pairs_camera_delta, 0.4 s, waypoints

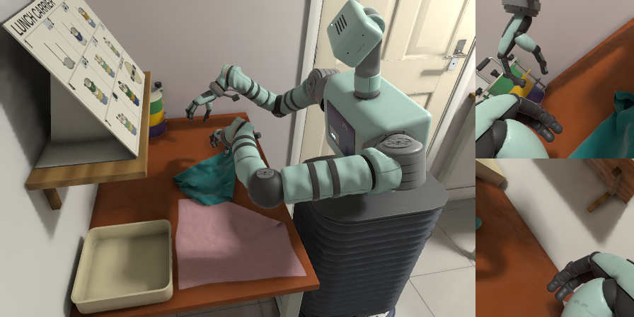R -150 -150 1271, -27 83 49, -85 3 -52, 40, tips 13 13 105, 18 66 105, 3 66 105. L -62 -33 1189, -14 65 75, 58 66 -47, 40, tips 13 -13 105, 18 -66 105, 3 -66 105. Base. Camera 753, 1 -80 -59

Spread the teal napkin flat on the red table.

R: position x=+111 y=+57 z=-1 rotation rx=+8.0 ry=-11.5 rz=-24.5 grip=+1 thumb thumb_x=+0 thumb_y=+0 thumb_z=+0 index index_x=+0 index_y=-1 index_z=+0 middle middle_x=+0 middle_y=+0 middle_z=+0 | L: position x=-94 y=+66 z=-87 rotation rx=-11.1 ry=-5.6 rz=-14.8 grip=-1 thumb thumb_x=+0 thumb_y=+1 thumb_z=+0 index index_x=+0 index_y=+0 index_z=+0 middle middle_x=+0 middle_y=+0 middle_z=+0 | base forward=+0 left=+0 turn_left=+0.0
